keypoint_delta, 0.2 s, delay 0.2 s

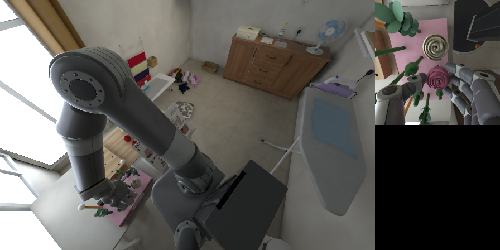R -329 759 74, 1 100 -1, 81 -2 -59, 49, tips 0 -35 176, 30 24 177, 0 38 179, -30 23 177. Base. Camera 1695, 0 82 57, 100 0 0

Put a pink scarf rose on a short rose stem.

R500506499511499492488499510t500509498i500499500m500487497r500499500 B500500500
